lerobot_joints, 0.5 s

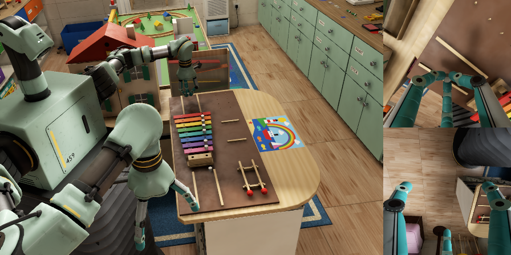R joints 104 36 -77 110 -121 133 120, 427 -148 298, 0 0 -100, 0 100 0, 142, tips 0 -82 147, 71 41 147, -71 41 147. L joints 118 118 -111 85 -141 114 -64, 140 723 65, 0 0 -100, 100 8 0, 8, tips 0 12 145, 10 -6 146, -11 -6 146. Torso joints 334. Base. Camera 701 -541 863, -33 74 -59, 93 35 -7
{"right_j1.pos": 103.8, "right_j2.pos": 35.5, "right_j3.pos": -77.3, "right_j4.pos": 110.4, "right_j5.pos": -120.5, "right_j6.pos": 132.8, "right_j7.pos": 119.7, "right_grip.pos": 100, "right_thumb_x.pos": 0.0, "right_thumb_y.pos": -81.8, "right_thumb_z.pos": 146.7, "right_index_x.pos": 70.7, "right_index_y.pos": 40.8, "right_index_z.pos": 146.7, "right_middle_x.pos": -70.7, "right_middle_y.pos": 40.8, "right_middle_z.pos": 146.7, "left_j1.pos": 117.9, "left_j2.pos": 118.3, "left_j3.pos": -110.5, "left_j4.pos": 85.1, "left_j5.pos": -140.5, "left_j6.pos": 113.5, "left_j7.pos": -64.2, "left_grip.pos": 6, "left_thumb_x.pos": 0.0, "left_thumb_y.pos": 12.2, "left_thumb_z.pos": 145.5, "left_index_x.pos": 10.3, "left_index_y.pos": -5.7, "left_index_z.pos": 146.0, "left_middle_x.pos": -10.6, "left_middle_y.pos": -5.7, "left_middle_z.pos": 146.0, "t1.pos": 333.9, "forward.pos": 0.0, "left.pos": 0.0, "turn_left.pos": 0.0}

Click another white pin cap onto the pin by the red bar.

{"right_j1.pos": 103.7, "right_j2.pos": 35.5, "right_j3.pos": -77.3, "right_j4.pos": 110.4, "right_j5.pos": -120.6, "right_j6.pos": 132.7, "right_j7.pos": 119.8, "right_grip.pos": 100, "right_thumb_x.pos": 0.0, "right_thumb_y.pos": -81.8, "right_thumb_z.pos": 146.7, "right_index_x.pos": 70.7, "right_index_y.pos": 40.8, "right_index_z.pos": 146.8, "right_middle_x.pos": -70.7, "right_middle_y.pos": 40.8, "right_middle_z.pos": 146.8, "left_j1.pos": 122.7, "left_j2.pos": 110.9, "left_j3.pos": -115.9, "left_j4.pos": 104.9, "left_j5.pos": -140.9, "left_j6.pos": 120.8, "left_j7.pos": -42.8, "left_grip.pos": 0, "left_thumb_x.pos": 0.0, "left_thumb_y.pos": 0.0, "left_thumb_z.pos": 138.9, "left_index_x.pos": -6.5, "left_index_y.pos": 4.3, "left_index_z.pos": 135.2, "left_middle_x.pos": 6.4, "left_middle_y.pos": 4.2, "left_middle_z.pos": 135.2, "t1.pos": 334.7, "forward.pos": 0.0, "left.pos": 0.0, "turn_left.pos": 0.0}
